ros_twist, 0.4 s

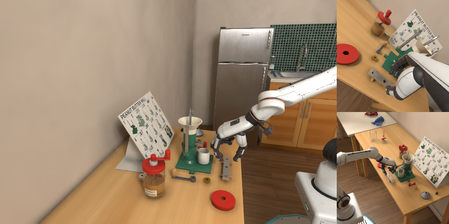R 529 122 74, -1 -14 -99, 100 0 -1, 41, tips 21 35 177, 34 98 178, 9 98 178, -14 57 94, -31 56 85. Base. Camera 545 945 568, 28 -90 -34, -96 -29 -1

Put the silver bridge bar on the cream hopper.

twist: {linear: {x: -0.001, y: 0.004, z: -0.052}, angular: {x: -0.01, y: -0.01, z: 0.00}}
gripper: {position: 0.041}
thumb: {thumb_x: 0.000, thumb_y: 0.000, thumb_z: 0.000}
index: {index_x: 0.000, index_y: 0.000, index_z: 0.000}
middle: {middle_x: 0.000, middle_y: 0.000, middle_z: 0.000}
ring: {ring_x: 0.000, ring_y: 0.000, ring_z: 0.000}
little: {little_x: 0.000, little_y: 0.000, little_z: 0.000}
cmd_vel: {linear: {x: 0.000, y: 0.000}, angular: {z: 0.000}}
